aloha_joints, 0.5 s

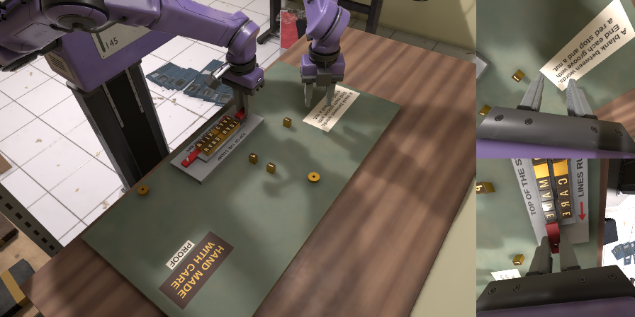R joints 121 -9 54 93 -37 -63 4, 397 93 67, 0 0 -100, -100 -4 0, 17. L joints 121 33 40 93 -42 -71 9, 540 211 79, 0 0 -100, 79 62 0, 40. Torso joints 712. Camera 871 -423 687, -46 46 -76, 76 64 -8
[2.117, 0.573, 0.703, 1.622, -0.729, -1.247, 0.150, 0.42, 2.113, -0.153, 0.950, 1.622, -0.638, -1.103, 0.076, 0.18, 0.712]

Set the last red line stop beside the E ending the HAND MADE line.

[2.117, 0.574, 0.703, 1.624, -0.731, -1.246, 0.149, 0.42, 2.095, -0.166, 0.935, 1.614, -0.654, -1.082, 0.074, 0.08, 0.712]
